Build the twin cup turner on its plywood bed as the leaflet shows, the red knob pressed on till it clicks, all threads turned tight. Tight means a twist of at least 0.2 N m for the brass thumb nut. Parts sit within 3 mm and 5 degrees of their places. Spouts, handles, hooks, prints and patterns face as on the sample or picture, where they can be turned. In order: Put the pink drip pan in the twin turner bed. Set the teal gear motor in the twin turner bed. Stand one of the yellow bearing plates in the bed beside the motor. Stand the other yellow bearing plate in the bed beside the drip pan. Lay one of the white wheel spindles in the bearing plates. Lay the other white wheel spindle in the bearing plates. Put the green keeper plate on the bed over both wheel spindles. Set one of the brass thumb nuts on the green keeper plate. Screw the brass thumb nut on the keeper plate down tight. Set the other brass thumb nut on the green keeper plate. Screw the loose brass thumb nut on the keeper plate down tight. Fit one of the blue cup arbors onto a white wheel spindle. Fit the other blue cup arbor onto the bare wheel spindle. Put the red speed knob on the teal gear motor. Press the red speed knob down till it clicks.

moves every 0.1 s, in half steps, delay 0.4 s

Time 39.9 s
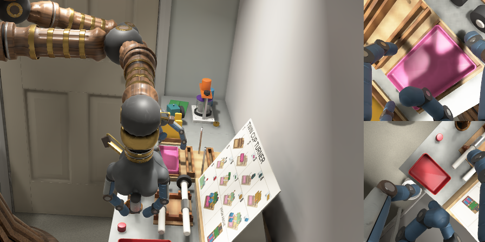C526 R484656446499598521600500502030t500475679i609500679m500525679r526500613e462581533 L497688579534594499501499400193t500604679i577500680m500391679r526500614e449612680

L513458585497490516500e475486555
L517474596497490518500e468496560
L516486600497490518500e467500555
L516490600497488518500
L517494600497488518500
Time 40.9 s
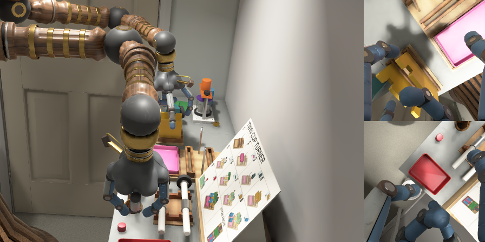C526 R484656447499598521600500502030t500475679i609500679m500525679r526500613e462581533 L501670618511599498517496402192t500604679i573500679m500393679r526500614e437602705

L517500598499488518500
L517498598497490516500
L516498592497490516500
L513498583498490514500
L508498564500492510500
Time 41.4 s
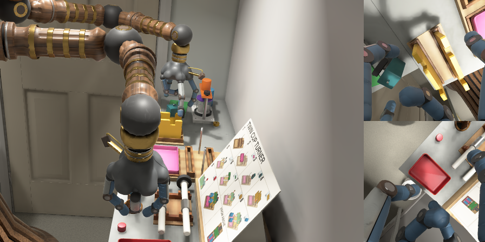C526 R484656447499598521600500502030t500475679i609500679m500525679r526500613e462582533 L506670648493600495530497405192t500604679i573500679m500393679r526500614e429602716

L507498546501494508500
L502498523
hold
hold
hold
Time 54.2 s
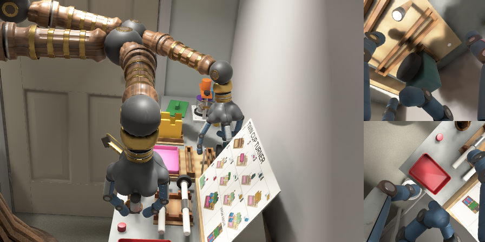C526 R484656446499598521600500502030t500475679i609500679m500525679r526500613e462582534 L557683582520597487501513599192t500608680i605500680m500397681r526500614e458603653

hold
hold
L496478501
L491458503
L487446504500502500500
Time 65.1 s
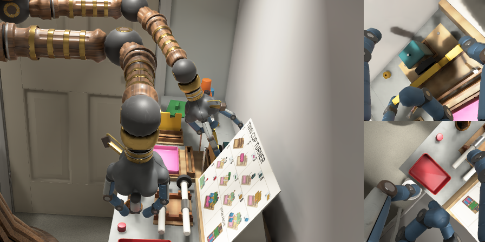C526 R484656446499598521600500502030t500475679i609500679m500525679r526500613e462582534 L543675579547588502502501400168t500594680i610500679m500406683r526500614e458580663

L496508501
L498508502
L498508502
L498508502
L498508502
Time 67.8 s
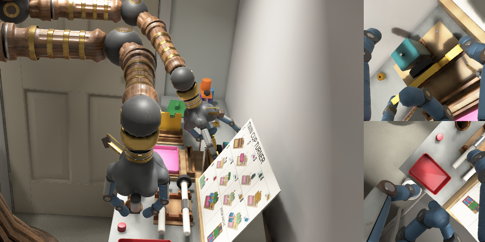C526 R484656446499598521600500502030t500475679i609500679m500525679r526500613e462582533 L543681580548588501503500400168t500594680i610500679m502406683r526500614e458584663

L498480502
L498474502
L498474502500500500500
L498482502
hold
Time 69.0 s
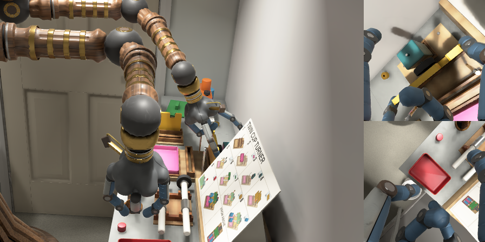C526 R484656446499598521600500502030t500475679i609500679m500525679r526500613e462582534 L543676580548588501503500400168t500594680i610500679m500406683r526500614e458581664

L497508504498502500500
L498508502
L498508502
L496508501
L496508501
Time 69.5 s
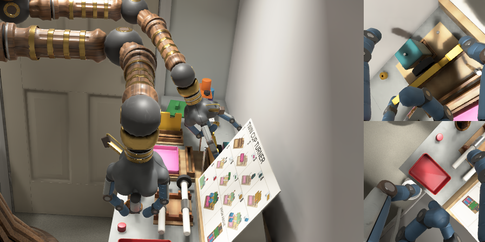C526 R484656446499598521600500502030t500475679i609500679m500525679r526500613e462582534 L543679580548588501502500400168t500594680i610500679m500406683r526500614e458582664

L498508502
L498508502
L498498502500500500500
hold
hold
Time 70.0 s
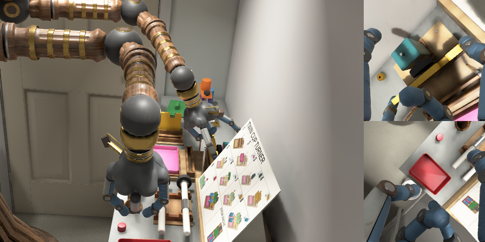C526 R484656446499598521600500502030t500475679i609500679m500525679r526500613e462582534 L543681580548588500502499400168t500594680i610500679m501406683r526500614e458584664

L497498504
hold
hold
hold
L497502504498500500500
L497506506
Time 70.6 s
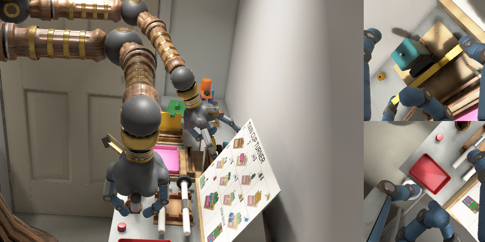C526 R484656446499598521600500502030t500475679i609500679m500525679r526500613e462582533 L543681580548588501502500400168t500594680i610500679m501406683r526500614e458584663

L497510506496500499500
L499512506
L498498502500500500500
hold
L500500502
hold
L497500504
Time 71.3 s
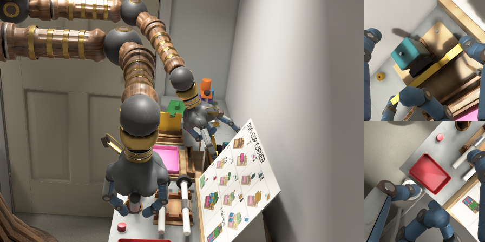C526 R483656446499598521600500502030t500475679i609500679m500525679r526500613e462582533 L543681580548587500503499400168t500594680i610500679m503406683r526500614e458585664

hold
hold
L497494504
L497484504
L497476504
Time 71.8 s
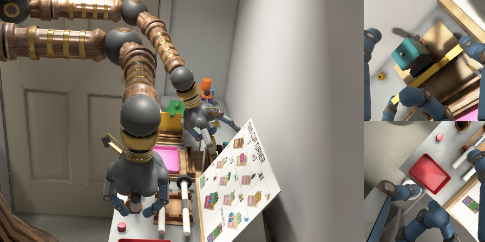C526 R484656446499598521600500502030t500475679i609500679m500525679r526500613e462582534 L543681580548588501503500400168t500594680i610500679m502406683r526500614e458584664

L498472502500502500500
L498478502
hold
hold
hold
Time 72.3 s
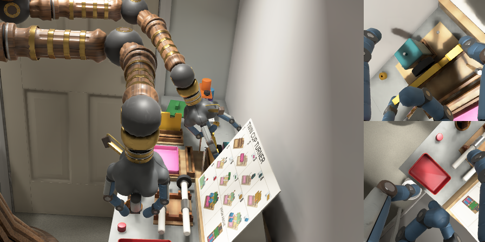C526 R484656446499598521600500502030t500475679i609500679m500525679r526500613e462582534 L543677580548588500502499400168t500594680i610500679m500406683r526500614e458582665

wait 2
L496502499
L496506499
L498508500502500500500
L498508502
L498508500
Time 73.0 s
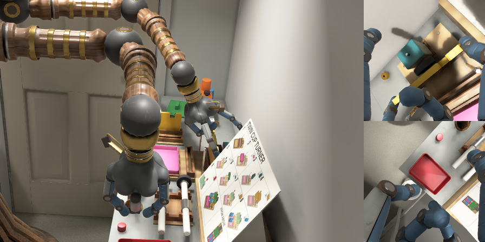C526 R484656446499598521600500502030t500475679i609500679m500525679r526500613e462582534 L543677580548588500502499400168t500594680i610500679m500406683r526500614e458581665

L498508502
L498508502
L498506502502498500500
hold
L496500501500500500500
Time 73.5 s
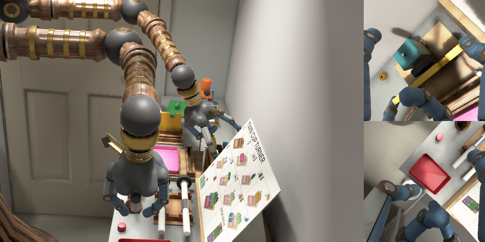C526 R484656446499598521600500502030t500475679i609500679m500525679r526500613e462582534 L543680580548588501502500400168t500594680i610500679m500406683r526500614e458583664

hold
hold
Lt500506500m500499501
Lt500505501m500502502
Lt500505501m500504503
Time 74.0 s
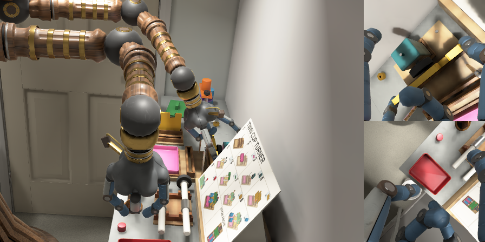C526 R484656446499598521600500502030t500475679i609500679m500525679r526500613e462582534 L543681579548588502502501400168t500594680i610500679m500406683r526500614e458584663

Lt500506500m499504503
Lt500509498m498500501
Lt500511498m498494499
Lt500510498m498486496
Lt500509497m500486495
Lt500508497m501493497
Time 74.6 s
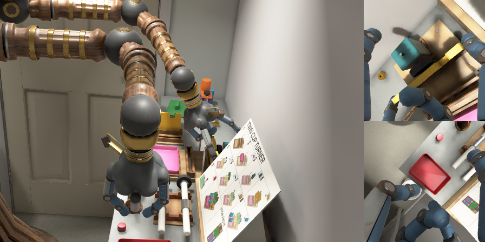C526 R484656446499598521600500502030t500475679i609500679m500525679r526500613e462582534 L543681580548588502503501400176t500601681i610500679m501405685r526500614e458584663

Lt500503499m501494497
Lt500498501m501497498
Lt500495502m500497498
Lt500496501
Lm500501499
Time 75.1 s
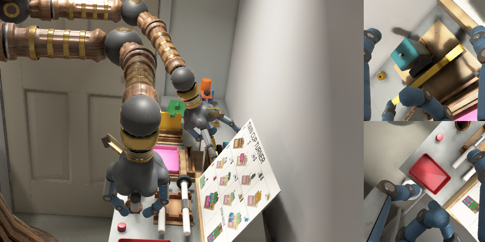C526 R484656446499598521600500502030t500475679i609500679m500525679r526500613e462582533 L543681579547588502502501400195t500617677i610500679m499391681r526500614e458584662

Lm500502500
L498492502m500503500
L494476501m500503501
L488460502m500502500
L483450503
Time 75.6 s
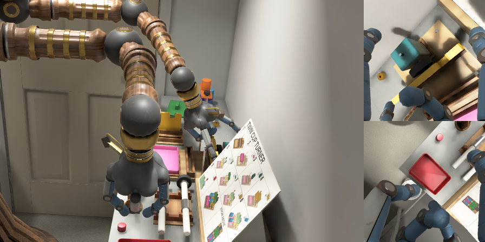C526 R484656446499598521600500502030t500475679i609500679m500525679r526500613e462582534 L543681579548588502502501400195t500613678i610500679m500389679r526500614e458584663

L481446505500498500500
L478438509502492498500
L473436516505486497500
L467444527505478495500
L464456537507470493500
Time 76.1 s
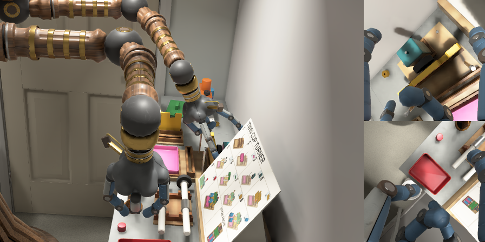C526 R484656446499598521600500502030t500475679i609500679m500525679r526500613e462582533 L541672580548588502503501400195t500613678i610500679m500393679r526500614e457577665

L463470539507466493500
L463482539509466493500
L463490541509466493500
L465494539509464493500
L465496541509464491500
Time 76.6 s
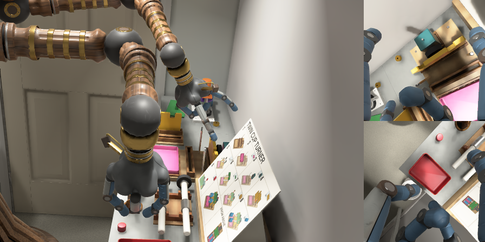C526 R484656446499598521600500502030t500475679i609500679m500525679r526500613e462582533 L534659586550585513519504402195t500613678i610500679m500393679r526500614e456568667

L463498541509466491500
L463498541509466493500
L463500539509464493500
L465500539509464493500
L465502541511466494500
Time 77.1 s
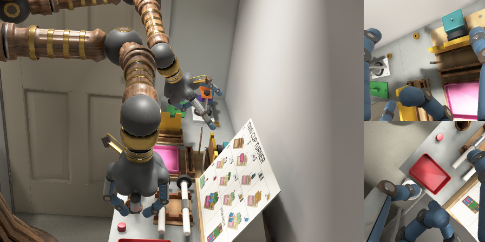C526 R484656446499598521600500502030t500475679i609500679m500525679r526500613e462582534 L523655598548579538553508416195t500613678i610500679m500393679r526500614e456564664

L465502541511466494500e504494474
L465502541509466493500e503484470
L463500539509466491500e501490478
L465504541509464491500e502494476
L465510541507464493500e504498474
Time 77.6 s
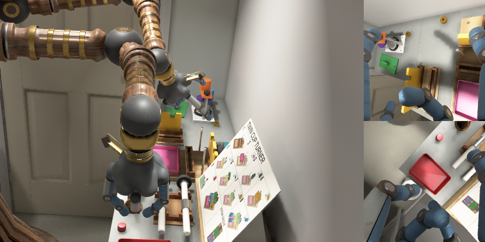C526 R484656446499598521600500502030t500475679i609500679m500525679r526500613e462582534 L515655609539573556576509435195t500613678i610500679m500393679r526500614e457565661

L467516541507466493500e504510485
L467522541509466493500e504514485
L467530541509466493500e506512477
L470534538507468493500e507520483
L470536534505472495500
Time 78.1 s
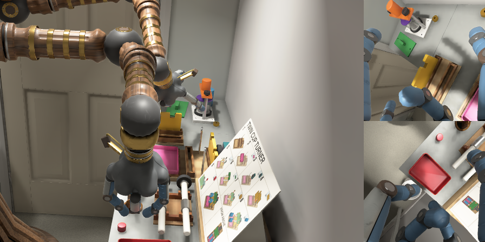C526 R484656446499598521600500502030t500475679i609500679m500525679r526500613e462582534 L505656620523565572593506464195t500613678i610500679m500393679r526500614e457560656

L475534528505478497500
L484524522505486497500
L490512511502492498500
hold
hold
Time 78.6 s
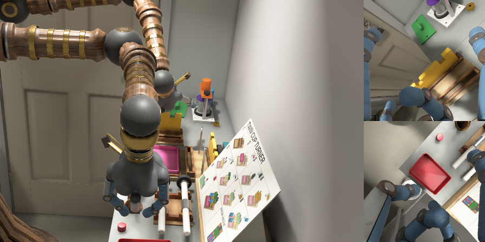C526 R484656446499598521600500502030t500475679i609500679m500525679r526500613e462582534 L496665631504559581600501494195t500613678i610500679m500393679r526500614e458564653

hold
hold
hold
L499500504
hold
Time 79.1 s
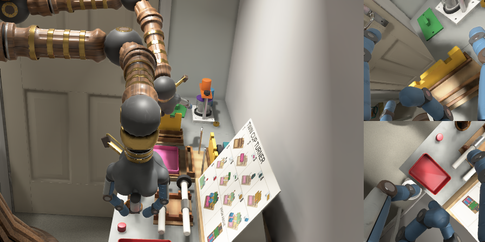C526 R484656446499598521600500502030t500475679i609500679m500525679r526500613e462582534 L494668633499557582600500502195t500613678i610500679m500393679r526500614e458568653

L500500502
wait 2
L494518511
L490540523
L491552529
L493552529
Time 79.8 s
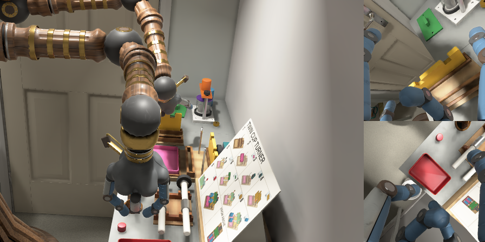C526 R484656446499598521600500502030t500475679i609500679m500525679r526500613e462582534 L494668633499557582600500502195t500613678i610500679m500393679r526500614e458568653

L496544526
L497534520
L498518512
hold
hold
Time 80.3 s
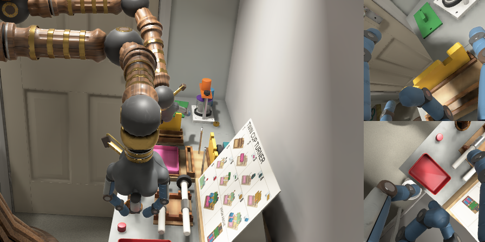C526 R484656446499598521600500502030t500475679i609500679m500525679r526500613e462582533 L493681640498557582600500502195t500613678i610500679m500393679r526500614e459575656

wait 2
Lt500491501m500503500
Lm500518505
Lt500489501m500518505
Lt500487500m500518504
Lt500487500m500518503
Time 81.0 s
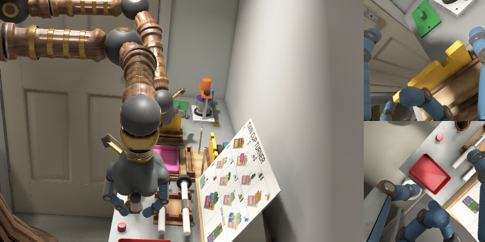C526 R484656446499598521600500502030t500475679i609500679m500525679r526500613e462582533 L493684641499557582600500502195t500613678i610500679m500393679r526500614e459577657

Lt500487499m500518502
Lt500486499
Lt500484500
Lt500482502
Lt500482505
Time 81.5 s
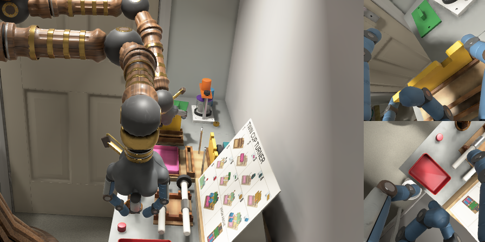C526 R484656446499598521600500502030t500475679i609500679m500525679r526500613e462582533 L493684641499557582600500502168t500597678i610500679m500409683r526500614e459577657

Lt500486506
hold
L496496501
L496480501
L498460500498502500500
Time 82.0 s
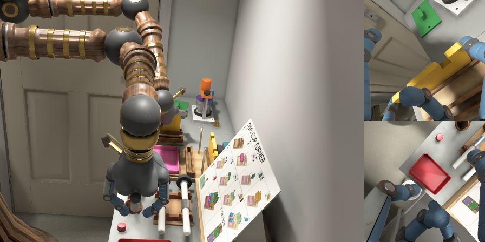C526 R484656446499598521600500502030t500475679i609500679m500525679r526500613e462582533 L493684641499557582600500502167t500594679i610500679m500407683r526500614e459577657

L502444488500510500500
L508442477500518500500
L512450463500526500500
L515464456500532500500
L518476452502534500500
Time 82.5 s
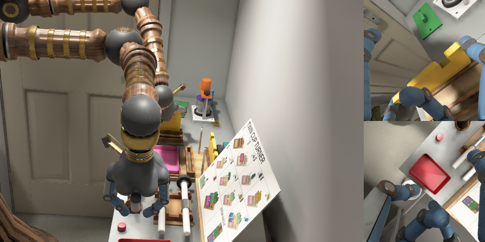C526 R484656446499598521600500502030t500475679i609500679m500525679r526500613e462582533 L493678641500558582600500500168t500594681i610500679m499406683r526500614e458573658

L517484454502534500500
L517490456500534500500
L517492456500536500500
L517494456500536500500
L515496456498534500500
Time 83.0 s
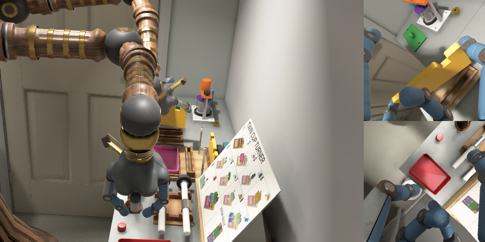C526 R484656446499598521600500502030t500475679i609500679m500525679r526500613e462582533 L499668629523557579596500472168t500593681i610500679m499406683r526500614e458563653

L515496456498534500500
L517496458500534500500e501508504
L519498458500534500500e503520517
L519500458498536500500e502514514
L517498458498536500500e501514516
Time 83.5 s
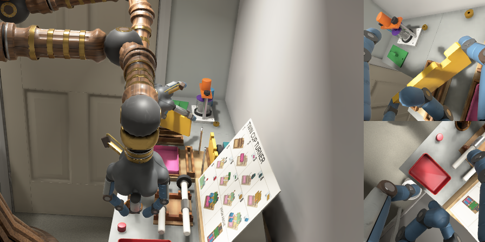C526 R484656446499598521600500502030t500475679i609500679m500525679r526500613e462582534 L505667616547558567581501442168t500593681i610500679m499406683r526500614e457558647

L515498458500534500500e502520523
L517498458500534498500e501512518
L519498458498536498500
L519498458498536500500
L519496458500536500500
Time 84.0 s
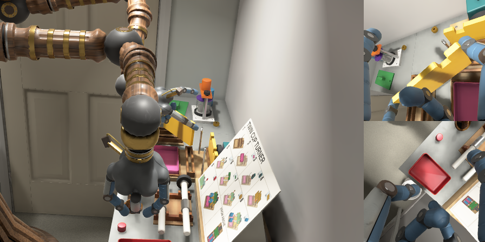C526 R484656446499598521600500502030t500475679i609500679m500525679r526500613e462582534 L511667603566558547558501418168t500593681i610500679m499406683r526500614e457560650

L519496458500534500500
L519500458498534500500
L518504462498532500500
L515510470498528500500e502522527
L509522481498520500500e505546531
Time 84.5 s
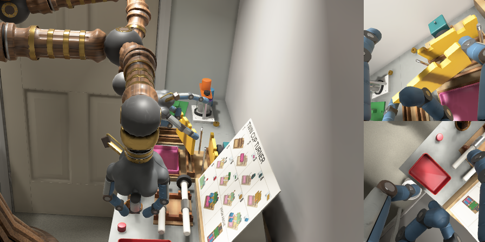C526 R484656446499598521600500502030t500475679i609500679m500525679r526500613e462582533 L517667589579557523527502404168t500593681i610500679m499406683r526500614e457559653

L503534494e507550519
L500524500
L498506500498502500500
hold
L497496504
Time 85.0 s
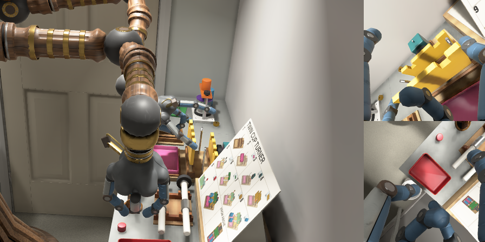C526 R484656446499598521600500502030t500475679i609500679m500525679r526500613e462582533 L522671580582558503503501400168t500593681i610500679m499406683r526500614e457563657

hold
hold
L498500502
L498506502
L498508502
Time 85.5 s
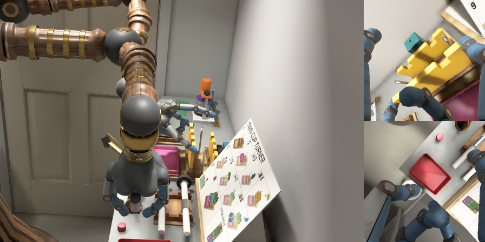C526 R484656446499598521600500502030t500475679i609500679m500525679r526500613e462582533 L522673579582558502502500400168t500593681i610500679m499406683r526500614e457566658

L500508502
L500508502
L499508504
L497508504
L498510502
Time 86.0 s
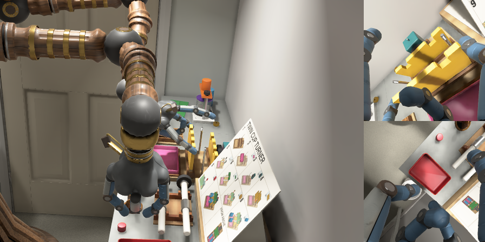C526 R484656446499598521600500502030t500475679i609500679m500525679r526500613e462582533 L522675579582558502502500400168t500593681i610500679m499406683r526500614e458567658

L498510502
L497512504
L497496504
L499492504
hold
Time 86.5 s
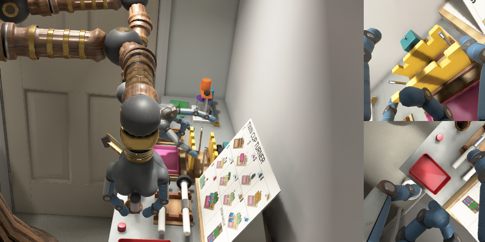C526 R484656446499598521600500502030t500475679i609500679m500525679r526500613e462582533 L522677579582558502502501400168t500594681i610500679m502406683r526500614e458570658

hold
hold
hold
L497490504
L497482504
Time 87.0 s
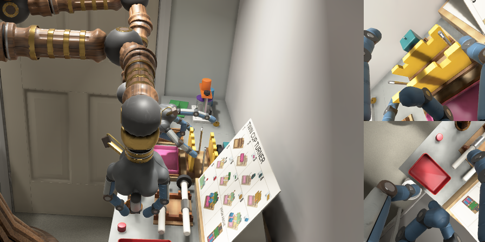C526 R484656446499598521600500502030t500475679i609500679m500525679r526500613e462582534 L523677579582558502502500400168t500594681i610500679m499406683r526500614e458570658

L497484504
hold
hold
hold
L498500500
L496504499500502498500
